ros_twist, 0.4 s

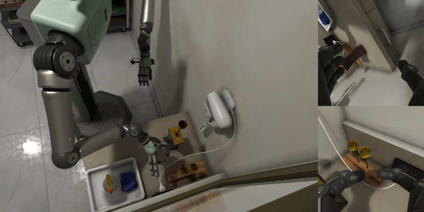R 586 -356 980, 86 -30 -42, -31 -95 5, 17, tips 0 -18 129, 23 103 129, 0 17 130, -23 102 129. L 356 81 942, 33 -63 -71, 19 78 -60, 94, tips 0 57 145, 23 -55 147, 0 -55 147, -23 -55 146. Base. Camera 445 -581 2064, 2 42 -91, 96 26 14

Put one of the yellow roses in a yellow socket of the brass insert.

right_twist: {linear: {x: 0.076, y: -0.090, z: -0.128}, angular: {x: 0.02, y: 0.02, z: -0.24}}
right_gripper: {position: 0.017}
right_thumb: {thumb_x: 0.000, thumb_y: 0.000, thumb_z: 0.000}
right_index: {index_x: 0.000, index_y: 0.000, index_z: 0.000}
right_middle: {middle_x: 0.000, middle_y: 0.000, middle_z: 0.000}
right_ring: {ring_x: 0.000, ring_y: 0.000, ring_z: 0.000}
left_twist: {linear: {x: 0.000, y: 0.000, z: 0.000}, angular: {x: 0.00, y: 0.00, z: 0.00}}
left_gripper: {position: 0.095}
left_thumb: {thumb_x: 0.000, thumb_y: 0.000, thumb_z: 0.000}
left_index: {index_x: 0.000, index_y: 0.000, index_z: 0.000}
left_middle: {middle_x: 0.000, middle_y: 0.000, middle_z: 0.000}
left_ring: {ring_x: 0.000, ring_y: 0.000, ring_z: 0.000}
cmd_vel: {linear: {x: 0.000, y: 0.000}, angular: {z: 0.000}}
